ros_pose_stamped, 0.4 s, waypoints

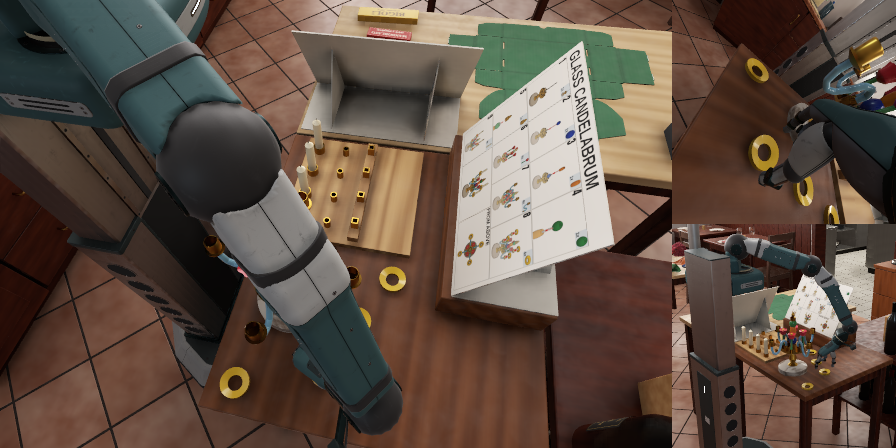R 385 -246 43, 7 16 -98, -92 40 0, 49, tips 15 4 125, 15 91 126, 6 44 70. Base. Camera 474 -380 799, -15 50 -86, 98 21 -5
pose: {position: {x: 0.3853, y: -0.2461, z: 0.0434}, orientation: {x: -0.547, y: 0.832, z: 0.049, w: 0.073}}
gripper: {position: 0.0485}
thumb: {thumb_x: 0.0148, thumb_y: 0.0037, thumb_z: 0.1251}
index: {index_x: 0.0150, index_y: 0.0907, index_z: 0.1259}
middle: {middle_x: 0.0061, middle_y: 0.0437, middle_z: 0.0699}
base: {forward: 0.0000, left: 0.0000, turn_left: 0.000}

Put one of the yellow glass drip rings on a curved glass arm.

pose: {position: {x: 0.3848, y: -0.2477, z: 0.0154}, orientation: {x: -0.547, y: 0.833, z: 0.049, w: 0.074}}
gripper: {position: 0.0451}
thumb: {thumb_x: 0.0148, thumb_y: 0.0048, thumb_z: 0.1246}
index: {index_x: 0.0150, index_y: 0.0883, index_z: 0.1254}
middle: {middle_x: 0.0061, middle_y: 0.0437, middle_z: 0.0742}
base: {forward: 0.0002, left: 0.0000, turn_left: 0.000}
